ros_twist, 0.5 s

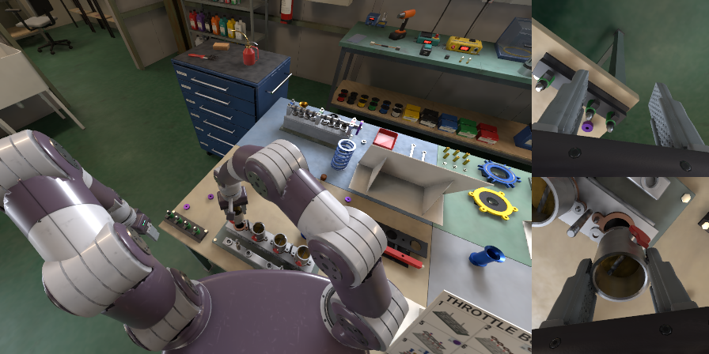R 389 114 915, -1 0 -100, -26 96 0, 50. L 286 415 933, 0 0 -100, 1 100 0, 62. Base. Head 0 52. Camera 18 3 1607, 61 0 -79, 0 -100 0

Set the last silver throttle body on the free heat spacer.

right_twist: {linear: {x: -0.003, y: -0.002, z: -0.016}, angular: {x: 0.00, y: -0.01, z: 0.00}}
right_gripper: {position: 0.040}
left_twist: {linear: {x: 0.000, y: 0.000, z: 0.000}, angular: {x: 0.00, y: 0.00, z: 0.00}}
left_gripper: {position: 0.062}
cmd_vel: {linear: {x: 0.000, y: 0.000}, angular: {z: 0.000}}
head: {pan: 0.00, tilt: 0.00}
